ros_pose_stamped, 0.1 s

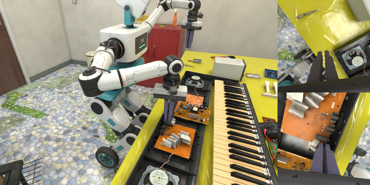R 410 -373 36, 1 0 -100, -99 -14 -1, 6. L 400 270 207, 0 0 -100, 91 -42 0, 8. Base. Camera 506 -974 516, -32 81 -50, 93 36 0
right_pose: {position: {x: 0.4102, y: -0.3734, z: 0.0358}, orientation: {x: -0.756, y: 0.655, z: -0.001, w: 0.003}}
right_gripper: {position: 0.0055}
left_pose: {position: {x: 0.3996, y: 0.2696, z: 0.2071}, orientation: {x: -0.844, y: -0.536, z: 0.000, w: 0.002}}
left_gripper: {position: 0.0075}
base: {forward: 0.0000, left: 0.0000, turn_left: 0.000}

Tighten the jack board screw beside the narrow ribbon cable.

right_pose: {position: {x: 0.4098, y: -0.3725, z: 0.0368}, orientation: {x: -0.757, y: 0.653, z: 0.001, w: 0.004}}
right_gripper: {position: 0.0205}
left_pose: {position: {x: 0.3997, y: 0.2696, z: 0.2070}, orientation: {x: -0.844, y: -0.536, z: 0.000, w: 0.002}}
left_gripper: {position: 0.0088}
